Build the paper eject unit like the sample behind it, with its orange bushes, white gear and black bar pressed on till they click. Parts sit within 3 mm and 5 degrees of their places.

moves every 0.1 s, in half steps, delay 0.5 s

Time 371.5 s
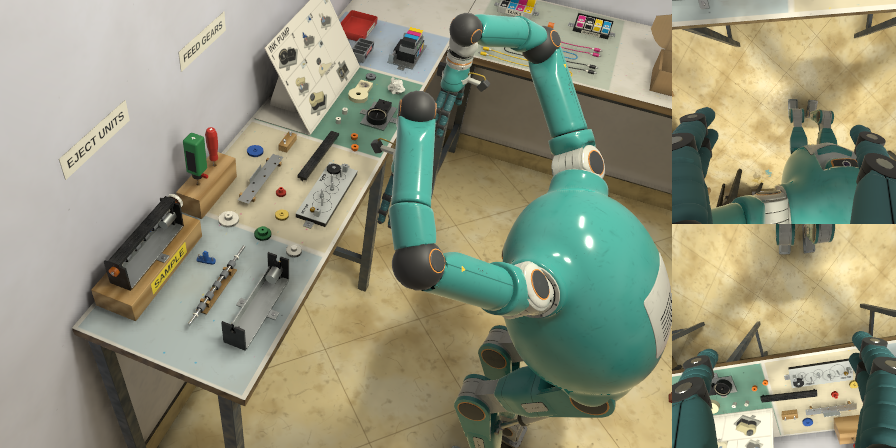C546 R579749587500600500451500413126t500425646i512574647m488574647e637720624 L544749510500600500549500587126t500575645i512426647m488426647e544726445

hold
R500494500e493504503 L500494500
R502482499e481510511 L502484499e502486499
R504470498e474504511 L504470498501500502500e505472498
R502458499501500502500e480488504 L502456499e506460499
R503446497e489470496 L502444499e508454503
R503446497e499458492 L504448498e509452500
R502452499e505454491 L504452498501500502500e510454498
R502456499501500502500e508456492 L502456499e509456496
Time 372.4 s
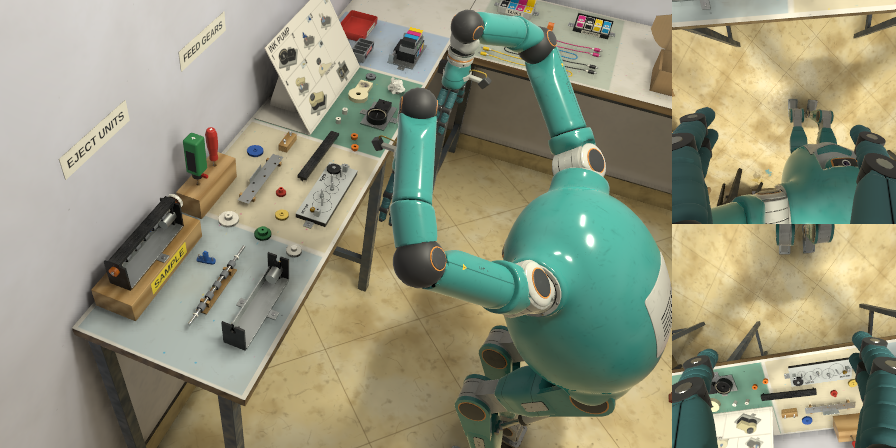C546 R579746587500600500451500413126t500425646i512574647m488574647e635721625 L545746509500600500549500587126t500575645i512426647m488426647e545725445

R502458499e508458492 L502458499e508458499
R502458499e509458491 L502458499e508458499
R502456499e510456489 L502458499e510458498
R502458499e511456486 L502458499e512458497
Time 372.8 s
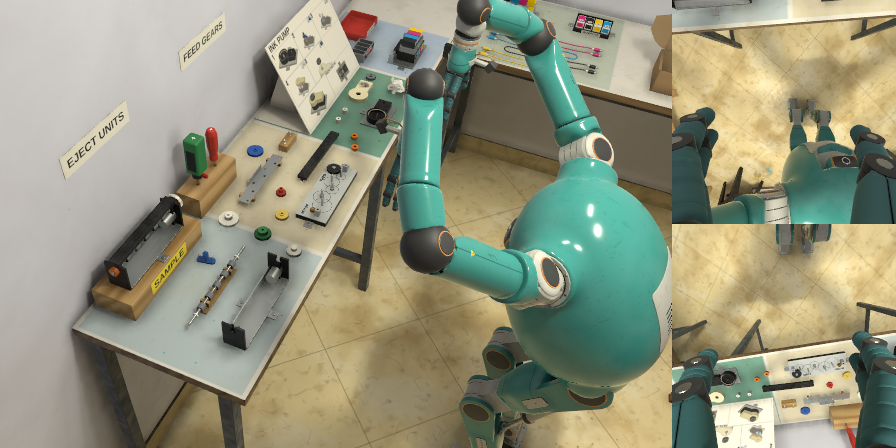C546 R580734587499600500451500413126t500425646i512574647m488574647e632715625 L545735509499600501549500587126t500575645i512426647m488426647e546715445

R500462500e511458486 L500460500e513460499
R498464501e512458482 L498462501e515460500
R495474504e515462480 L495474502e516466502
R492490506499500498500e513472481 L491488504499500498500e516474502
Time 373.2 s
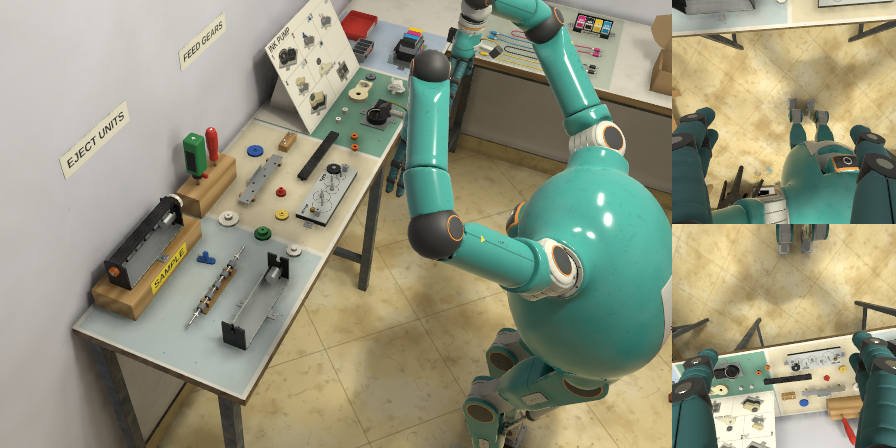C546 R580724587498600501451500413126t500425646i512574647m488574647e634705623 L546725509498600501549500587126t500575645i512426647m488426647e549705444

R490506507498500496500 L490504507498500496500
R491510504 L492510506
hold
hold
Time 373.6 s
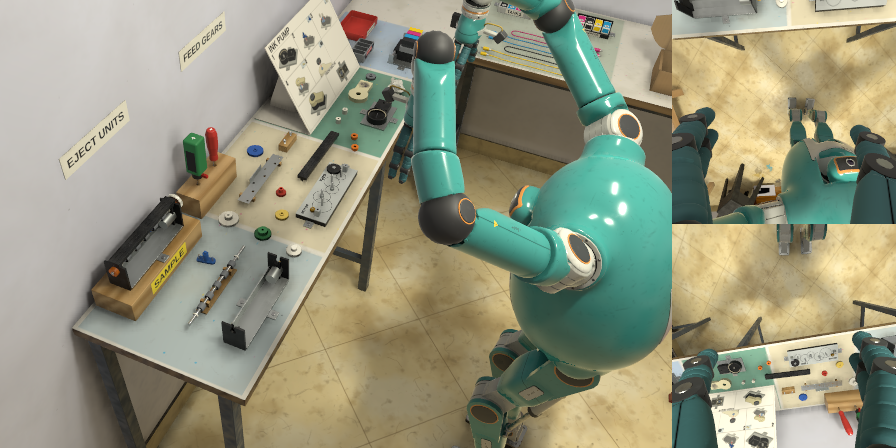C546 R581716587498600501451500413126t500425646i512574647m488574647e637695620 L546717509498600501549500587126t500575645i512426647m488426647e552696444

hold
R505496498 E500556
hold
hold
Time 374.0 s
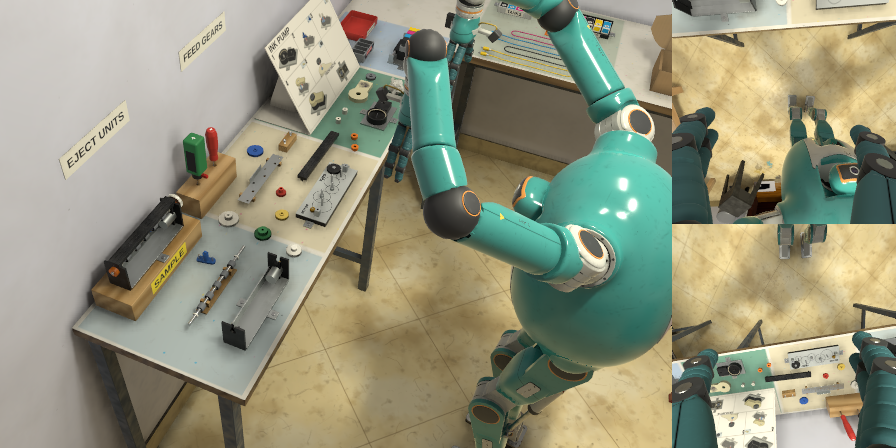C546 R579717588501600499451500413126t500425646i512574647m488574647e637693617 L544717510501600500549500587126t500575645i512426647m488426647e553693445

hold
hold
hold
hold
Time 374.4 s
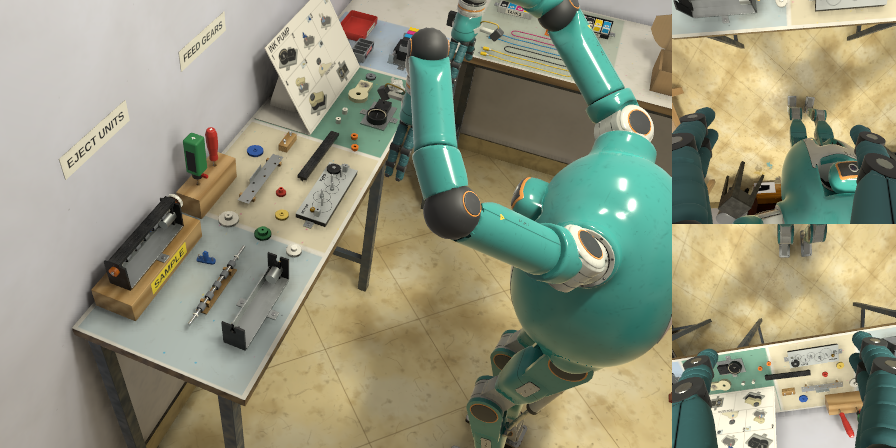C546 R579716587500600500451500413126t500425646i512574647m488574647e638692617 L544716510500600500549500587126t500575645i512426647m488426647e553693445

B506501496
B516504488
B528507479
B540510472
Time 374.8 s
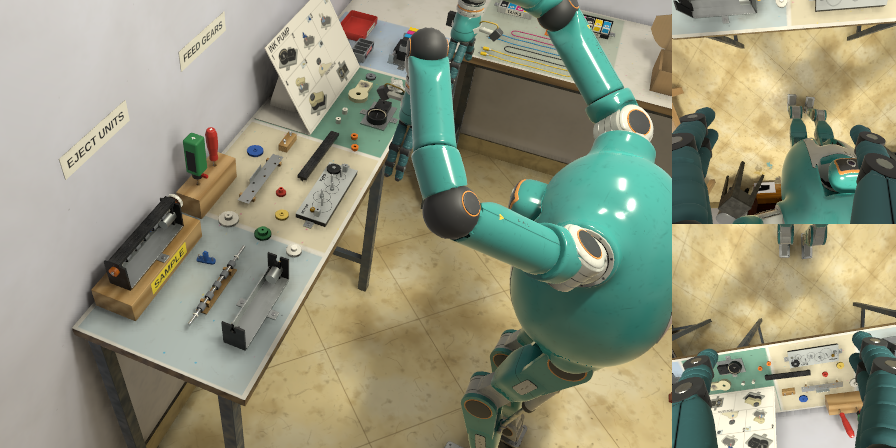C546 R579716587500600500451500413126t500425646i512574647m488574647e638692617 L544716510500600500549500587126t500575645i512426647m488426647e553693445

B550512466
B556513461
B560513457
B561514456
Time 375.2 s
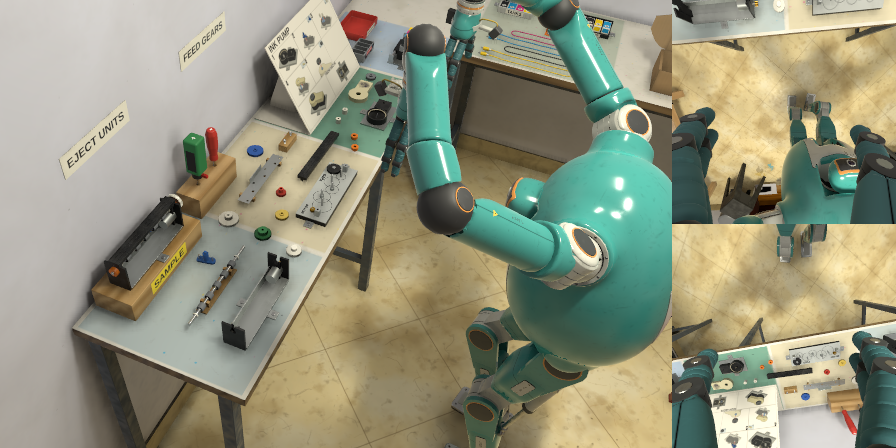C546 R578715590499600500449500414126t500425646i512574647m488574647e637692618 L541716513499600500551500586126t500575645i512426647m488426647e550693448

B559514457
B555512460
B550511465
B541510471
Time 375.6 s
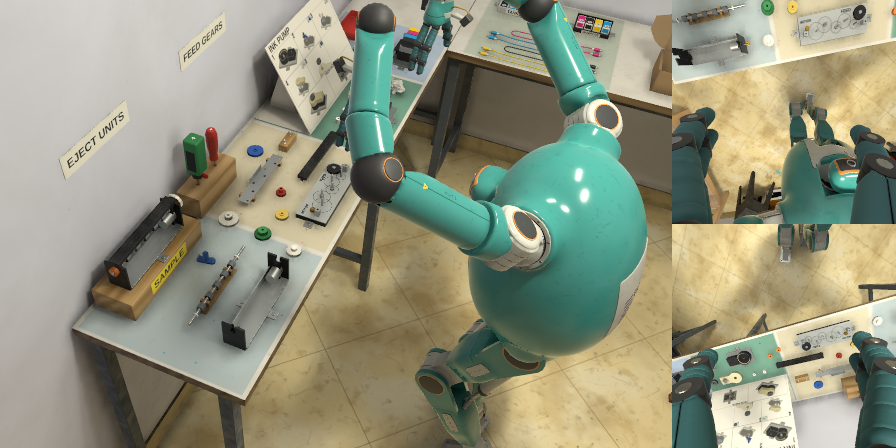C546 R564716605500600500440500420126t500425646i512574647m488574647e627692626 L519716533500600500560500580126t500575645i512426647m488426647e524693465

B530507478
B518504486
hold
hold
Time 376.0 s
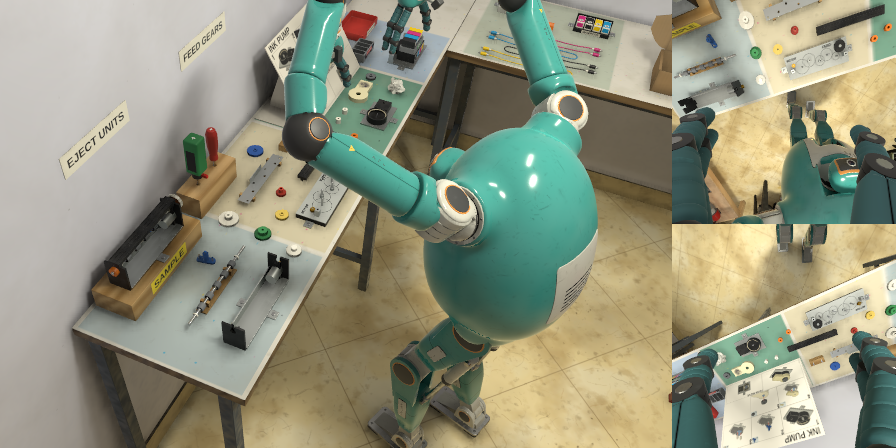C546 R552716624500600500430500428126t500425646i512574647m488574647e618692637 L498716558500600500570500572126t500575645i512426647m488426647e494693491

hold
hold
hold
hold
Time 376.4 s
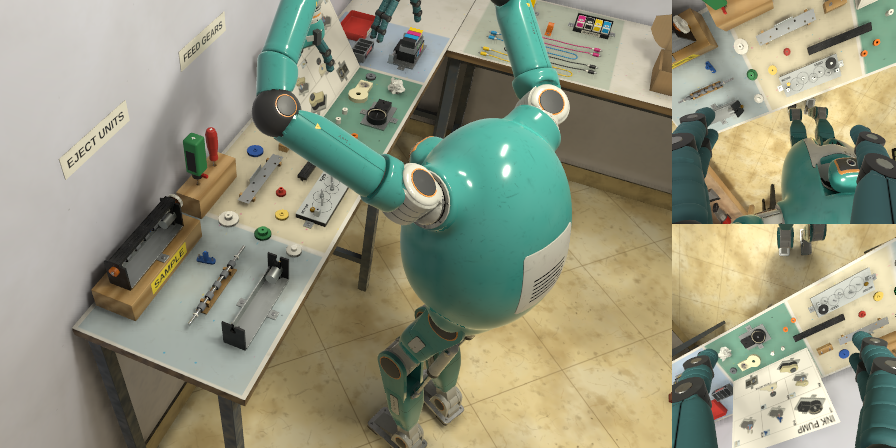C546 R547716634500600500426500432126t500425646i512574647m488574647e613692643 L489716571500600500574500568126t500575645i512426647m488426647e479693506

hold
hold
hold
hold
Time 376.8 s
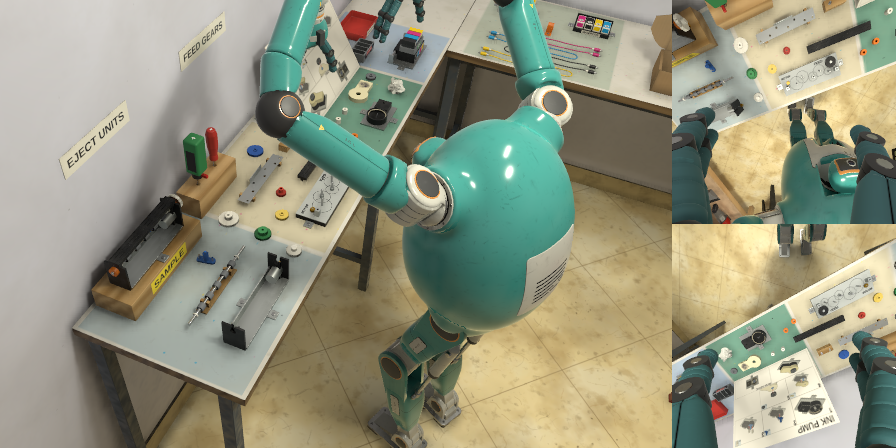C546 R548715633500600500426500432126t500425646i512574647m488574647e613692643 L491716570500600500574500568126t500575645i512426647m488426647e479693506

hold
hold
hold
hold
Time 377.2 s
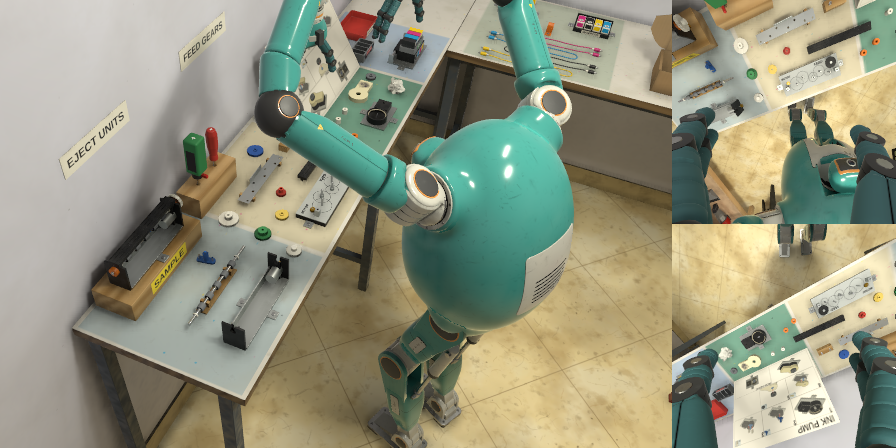C546 R548715633500600500426500432126t500425646i512574647m488574647e613692643 L491716570500600500574500568126t500575645i512426647m488426647e479693506

hold
hold
hold
hold
hold
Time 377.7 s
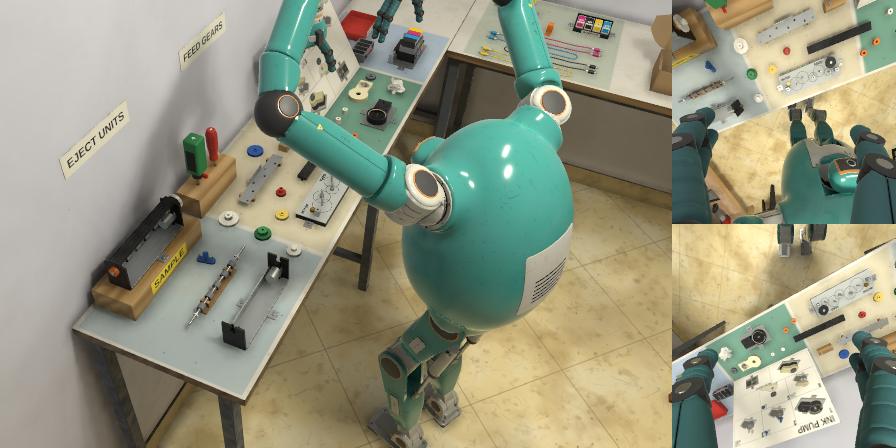C546 R548716633500600500426500432126t500425646i512574647m488574647e613692643 L491716570500600500574500568126t500575645i512426647m488426647e479693506

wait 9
R495524507501512499500t500505500i500495500m500495500e507496499 L488524484500508500500t500495500i500505500m500505500e496504471
R489552515501526499500t500512500i500488500m500488500e514490498 L473550468500518500500t500488500i500512500m500512500e493508442
R483574520503538497500t500511500i500489500m500489500e513498502 L458572451500526500500t500488500i500512500m500512500e488520424
R479590524504546499500t500509499i500490499m500490499e502514511 L450588442500532500500t500490500i500511500m500511500e485542421
R479596527504550499500t500507500i500489500m500489500e495526515 L449594441500534500500t500493500i500511500m500511500e481550420
R480596529504550499500t500506500i500489500m500489500e489530515 L449594441500534500500t500495500i500511500m500511500e488548422
R479596527504550499500t500506500i500488500m500488500e485530513 L449594441500534500500t500495500i500511500m500511500e499544425
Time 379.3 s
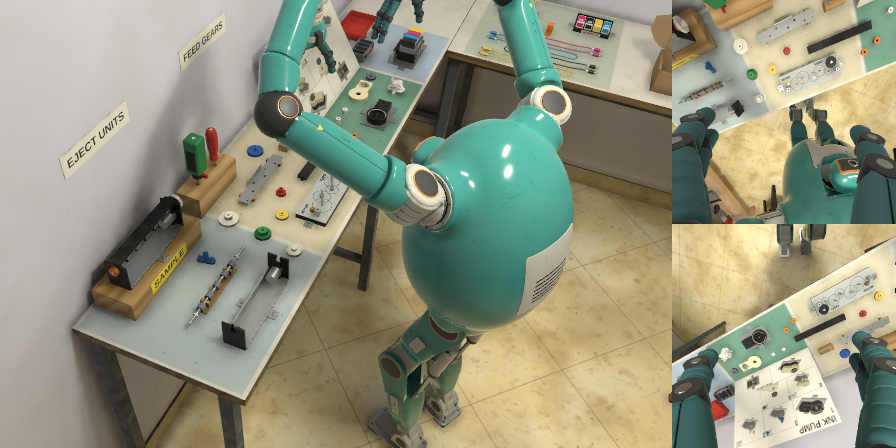C546 R548718634500600500424501435126t500426646i512572647m488572647e614692643 L490718569500600500575500566126t500574646i512428647m488428647e479693504

R480598526506550500500t500507499i500489497m500489497 L449594438500534500500t500494499i500511497m500511497e505540428
R480598526507548499500t500507499i500489492m500489492 L449594438500534500500t500492500i500511493m500511493
R479594527506548500500t500508500i500487486m500487486 L448594439500534500500t500492500i500513487m500513487
R479594527507550502500t500509497i500488487m500488487 L448592439500534500500t500491497i500512487m500512487
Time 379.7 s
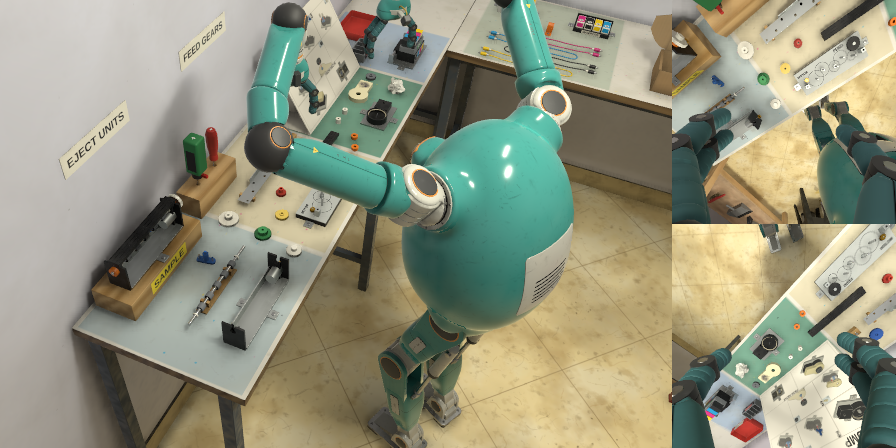C546 R543736639503600503407503464100t500440646i512557647m488557647e614694645 L480736557500600500588500547099t500560646i512443647m488443647e475701487

R479598527507550502500t500509494i500489492m500489492 L449594441500534500500t500491494i500511491m500511491
R479596527507550502500t500509490i500497497m500497497 L451594440500534500500t500491490i500510496m500510496
R479596527507550502500t500513487i500496499m500496499 L449594438501534501500t500488487i500506499m500506499
R479596527507548502500t500511490i500497499m500497499 L448594439500534503500t500489490i500505500m500505500
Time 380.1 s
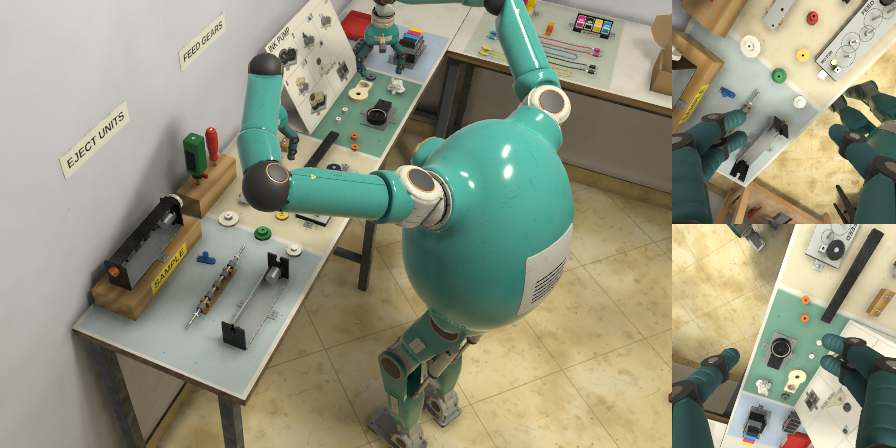C546 R539758645505600505400505501077t500448645i512542643m488542643e610702648 L469757544500600500597500523077t500552646i512458644m488458644e476710471

R480596526508548500500t500508495i500497500m500497500 L449594441499534501500t500492494i500503500m500503500
R480592526510546502500t500503500i500499500m500499500e464546493 L452594441500534500500t500494498
R483584523508542503500t500500503i500494498m500494498e468542491 L456588445500530500500t500495500
R489564515506530503500t500494502i500499500m500499500 L469568463501522501500t500495500
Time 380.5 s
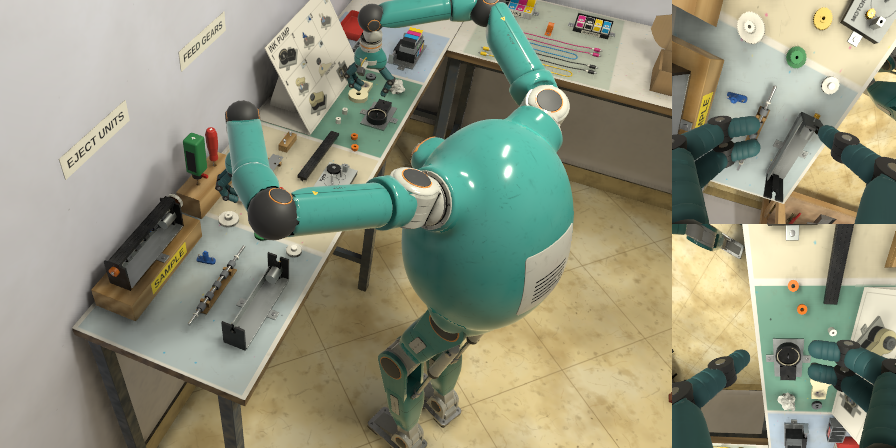C546 R535777651507599507406504534053t500459641i512529631m488529631e604711650 L459776532501600500600499500053t500542642i512471631m488471631e480715460

R495544507504516502500t500504498i500499500m500499500 L484546482501512501500
R498520504501506501500t500504498i500502501m500502501 L496524493499506501500
Rt500504498
L501500501500500500500
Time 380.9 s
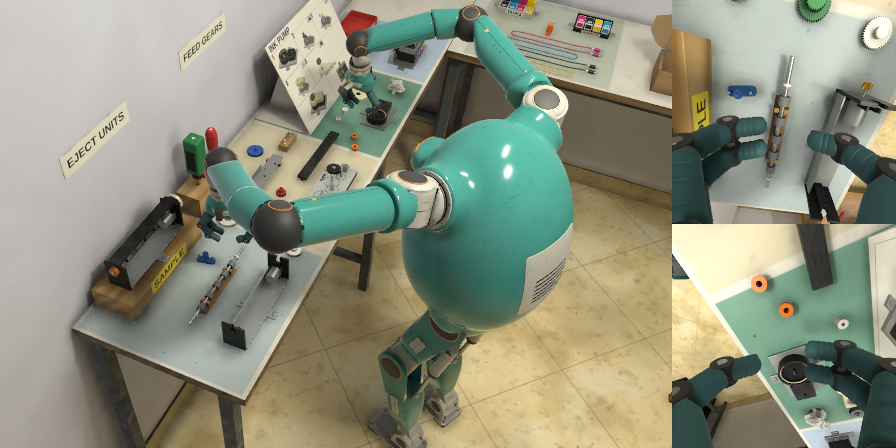C546 R530800657511599510428500569037t500472630i512526631m488526631e595722649 L447799517501600500596499472033t500528629i512478631m488478631e481718456

hold
R499504496 L499504499
R495526480 L499528484
R493550466 L500554470500498500500
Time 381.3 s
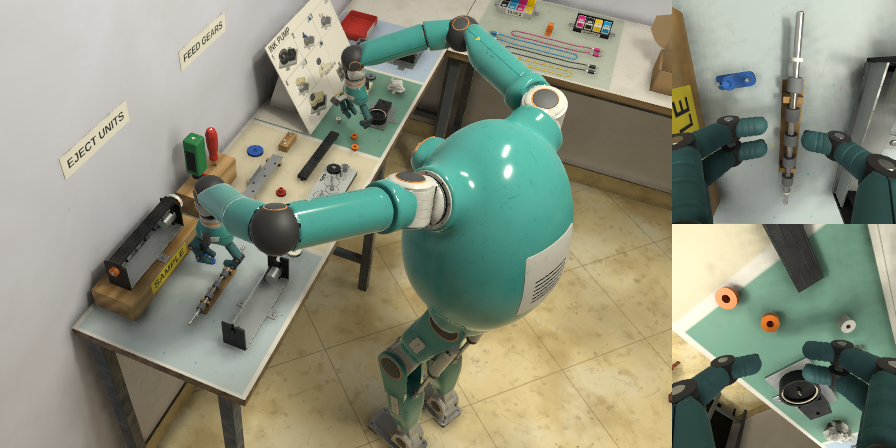C546 R528810660511599512440497580035t500471631i512524630m488524630e592728648 L442810512500600500592500461029t500524629i512478631m488478631e480720457

R496556474 L500558476
R498546491 L499546493
R500528500 L500526500
hold
